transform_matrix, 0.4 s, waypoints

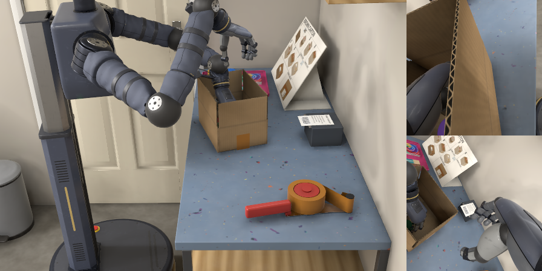R 502 -249 362, 8 4 -100, 87 49 9, 60, tips 15 9 125, 21 84 125, 4 84 125, -12 85 121, -27 87 109. L 468 -99 55, -25 3 -97, -43 89 14, 38, tips 15 -20 124, 22 -73 125, 3 -73 125, -13 -66 121, -28 -69 109. Base. Camera 209 -1649 889, 11 87 -49, 99 -15 -4
right matrix: -0.496 0.865 0.076 0.502 0.868 0.494 0.044 -0.249 0.000 0.088 -0.996 0.362; gripper: 0.060; thumb: 0.015 0.009 0.125; index: 0.021 0.084 0.125; middle: 0.004 0.084 0.125; ring: -0.012 0.085 0.121; little: -0.027 0.087 0.109
left matrix: -0.866 -0.430 -0.253 0.468 -0.452 0.892 0.030 -0.099 0.213 0.140 -0.967 0.055; gripper: 0.038; thumb: 0.015 -0.020 0.124; index: 0.022 -0.073 0.125; middle: 0.003 -0.073 0.125; ring: -0.013 -0.066 0.121; little: -0.028 -0.069 0.109
base: 0.000 0.000 0.000

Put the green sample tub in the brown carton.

right matrix: -0.490 0.869 0.064 0.501 0.872 0.488 0.051 -0.249 0.013 0.081 -0.997 0.363; gripper: 0.059; index: 0.021 0.085 0.125; middle: 0.004 0.084 0.126; ring: -0.012 0.084 0.121
left matrix: -0.866 -0.432 -0.251 0.468 -0.453 0.891 0.029 -0.099 0.211 0.139 -0.967 0.043; gripper: 0.024; thumb: 0.016 -0.040 0.119; index: 0.021 -0.060 0.122; middle: 0.004 -0.065 0.123; little: -0.027 -0.069 0.109
base: 0.000 0.000 0.001
